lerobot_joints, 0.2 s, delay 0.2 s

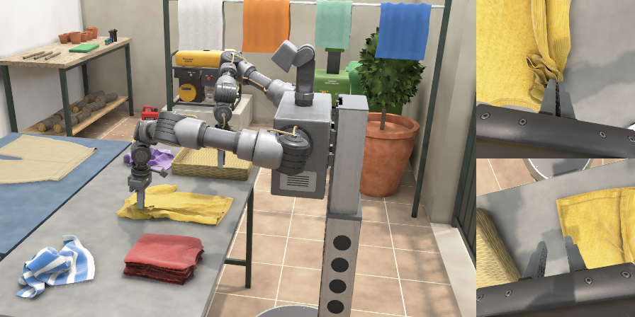R joints 112 32 -107 139 -67 7 16, 373 -180 142, 0 9 -100, 0 100 9, 30. L joints 99 0 -120 65 -66 18 -24, 624 81 58, 5 2 -100, 0 100 2, 3. Torso joints 688. Base. Camera -21 1690 923, 16 -92 -37, -98 -18 1
{"right_j1.pos": 112.1, "right_j2.pos": 31.7, "right_j3.pos": -107.4, "right_j4.pos": 139.2, "right_j5.pos": -67.1, "right_j6.pos": 6.7, "right_j7.pos": 16.3, "right_grip.pos": 27, "left_j1.pos": 99.0, "left_j2.pos": 0.2, "left_j3.pos": -120.4, "left_j4.pos": 64.7, "left_j5.pos": -65.8, "left_j6.pos": 17.8, "left_j7.pos": -23.6, "left_grip.pos": 3, "t1.pos": 687.5, "forward.pos": 0.0, "left.pos": 0.0, "turn_left.pos": 0.0}

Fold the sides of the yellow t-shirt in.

{"right_j1.pos": 112.1, "right_j2.pos": 31.7, "right_j3.pos": -107.4, "right_j4.pos": 139.2, "right_j5.pos": -67.1, "right_j6.pos": 6.7, "right_j7.pos": 16.3, "right_grip.pos": 27, "left_j1.pos": 96.9, "left_j2.pos": -6.6, "left_j3.pos": -122.8, "left_j4.pos": 57.8, "left_j5.pos": -67.1, "left_j6.pos": 18.6, "left_j7.pos": -23.4, "left_grip.pos": 1, "t1.pos": 687.5, "forward.pos": -0.2, "left.pos": 0.0, "turn_left.pos": 0.0}
